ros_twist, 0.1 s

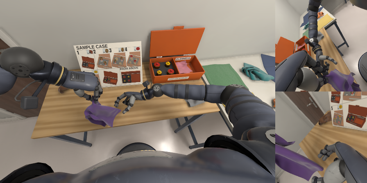R 363 50 981, -63 71 -33, 78 59 -21, 50, tips 15 14 124, 24 79 126, 6 79 125, -10 40 66, -22 39 59. L 345 130 1148, 0 0 -100, -9 100 0, 0, tips 17 -33 124, 25 -48 125, 6 -46 125, -10 -43 56, -22 -42 51. Base. Head -8 58. Camera 118 -9 1526, 52 -7 -85, -14 -99 0

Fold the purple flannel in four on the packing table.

right_twist: {linear: {x: -0.035, y: 0.047, z: -0.017}, angular: {x: 0.00, y: 0.00, z: 0.00}}
right_gripper: {position: 0.050}
right_thumb: {thumb_x: 0.000, thumb_y: 0.000, thumb_z: 0.000}
right_index: {index_x: 0.000, index_y: 0.000, index_z: 0.000}
right_middle: {middle_x: 0.000, middle_y: 0.000, middle_z: 0.000}
right_ring: {ring_x: 0.000, ring_y: 0.000, ring_z: 0.000}
right_little: {little_x: 0.000, little_y: 0.000, little_z: 0.000}
left_twist: {linear: {x: 0.000, y: 0.000, z: 0.000}, angular: {x: 0.00, y: 0.00, z: 0.00}}
left_gripper: {position: 0.000}
left_thumb: {thumb_x: 0.000, thumb_y: 0.000, thumb_z: 0.000}
left_index: {index_x: 0.000, index_y: 0.000, index_z: 0.000}
left_middle: {middle_x: 0.000, middle_y: 0.000, middle_z: 0.000}
left_ring: {ring_x: 0.000, ring_y: 0.000, ring_z: 0.000}
left_little: {little_x: 0.000, little_y: 0.000, little_z: 0.000}
cmd_vel: {linear: {x: 0.000, y: 0.000}, angular: {z: 0.00}}
head: {pan: 0.00, tilt: 0.00}
